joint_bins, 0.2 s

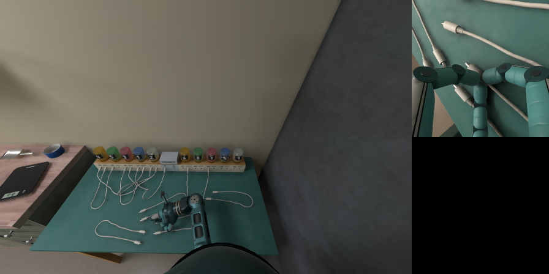R joints -28 1 87 76 -90 88, 259 311 7, -27 52 -81, 38 -72 -58, 6, tips 0 -10 136, 11 6 137, -11 6 137. Torso joints 720. Base. Head 17 43. Camera 108 23 801, 70 22 -68, 30 -96 0

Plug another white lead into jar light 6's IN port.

128 128 131 128 127 130 0 128 128 128 126 127 127 130 127 127 128 128 128 128 128 128
